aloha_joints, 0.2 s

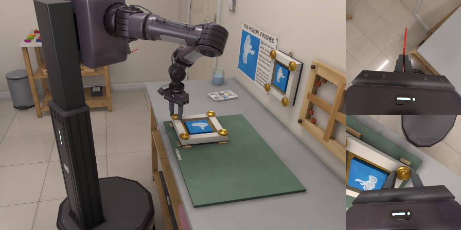R joints 82 67 -120 129 -61 -25 -38, 282 -241 65, 0 1 -100, -9 100 1, 40. L joints -29 98 16 126 -58 -21 135, 440 362 197, 41 8 -91, 18 -98 0, 3. Torso joints 761. Base. Camera -546 -1147 725, 59 66 -47, 75 -66 1
[-0.507, 1.704, 0.279, 2.201, -1.013, -0.366, 2.363, 0.03, 1.433, 1.161, -2.090, 2.256, -1.066, -0.433, -0.667, 0.36, 0.761, 0.000, 0.000, 0.000]

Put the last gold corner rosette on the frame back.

[-0.506, 1.702, 0.279, 2.202, -1.015, -0.366, 2.363, 0.00, 1.446, 1.153, -2.100, 2.260, -1.075, -0.438, -0.651, 0.28, 0.761, 0.000, 0.000, 0.000]
